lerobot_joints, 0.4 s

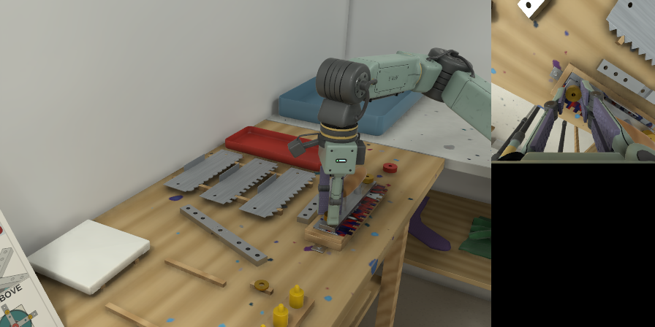R joints 33 100 -73 125 -73 97 49, 546 197 880, 0 0 -100, 72 -69 0, 25. Torso joints 577. Base. Camera 67 890 1366, 65 -63 -43, -70 -71 0
{"j1.pos": 32.5, "j2.pos": 99.8, "j3.pos": -73.4, "j4.pos": 124.6, "j5.pos": -72.5, "j6.pos": 97.5, "j7.pos": 48.5, "grip.pos": 21, "t1.pos": 577.2, "forward.pos": 0.0, "left.pos": 0.0, "turn_left.pos": 0.0}

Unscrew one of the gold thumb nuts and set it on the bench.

{"j1.pos": 32.6, "j2.pos": 99.7, "j3.pos": -73.6, "j4.pos": 124.8, "j5.pos": -72.5, "j6.pos": 97.5, "j7.pos": -2.7, "grip.pos": 0, "t1.pos": 579.2, "forward.pos": -0.2, "left.pos": 0.0, "turn_left.pos": 0.0}
